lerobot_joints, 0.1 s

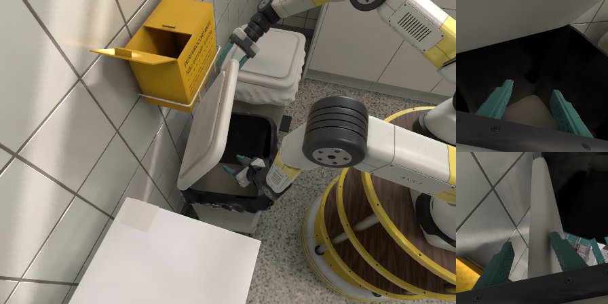R joints 24 62 0 60 58 60 16, 825 -243 901, 45 70 -55, -78 2 -62, 59. L joints 0 68 -5 107 147 46 -1, 704 42 700, 67 -42 -62, -53 -85 0, 60. Camera 557 476 1588, 18 -47 -87, -95 -31 -3
{"right_j1.pos": 23.7, "right_j2.pos": 62.1, "right_j3.pos": -0.2, "right_j4.pos": 60.1, "right_j5.pos": 58.2, "right_j6.pos": 60.3, "right_j7.pos": 16.3, "right_grip.pos": 53, "left_j1.pos": -0.2, "left_j2.pos": 67.9, "left_j3.pos": -5.2, "left_j4.pos": 107.2, "left_j5.pos": 147.2, "left_j6.pos": 45.9, "left_j7.pos": -1.5, "left_grip.pos": 55}

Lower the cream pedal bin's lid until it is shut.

{"right_j1.pos": 23.7, "right_j2.pos": 62.0, "right_j3.pos": -0.2, "right_j4.pos": 60.2, "right_j5.pos": 58.2, "right_j6.pos": 60.2, "right_j7.pos": 16.3, "right_grip.pos": 53, "left_j1.pos": 0.5, "left_j2.pos": 61.5, "left_j3.pos": -6.6, "left_j4.pos": 113.9, "left_j5.pos": 149.9, "left_j6.pos": 46.7, "left_j7.pos": -1.7, "left_grip.pos": 55}
